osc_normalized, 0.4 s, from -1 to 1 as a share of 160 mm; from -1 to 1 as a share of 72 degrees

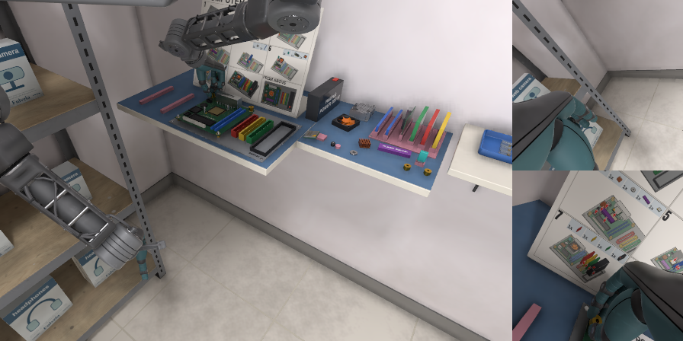R 529 16 912, 0 1 -100, 87 -50 -1, 5, tips 13 38 123, 24 55 124, 6 61 125, -10 40 62. L 75 113 632, -1 0 -100, -88 -48 1, 96, tips 15 12 123, 21 -106 124, 4 -106 125, -13 -107 122. Camera -372 -267 1364, 76 11 -64, 15 -99 0

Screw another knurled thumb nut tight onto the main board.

[0.002, -0.008, 0.002, -0.002, -0.003, -0.014, 0.71, -0.011, -0.119, 0.037, 0.009, 0.055, 0.012, 0.008, 0.084, 0.028, 0.000, -0.002, 0.013, 0.001, 0.000, 0.000, 0.000, 0.000, 0.000, -1.00, 0.000, 0.000, 0.000, 0.000, 0.000, 0.000, 0.000, 0.000, 0.000, 0.000, 0.000, 0.000]
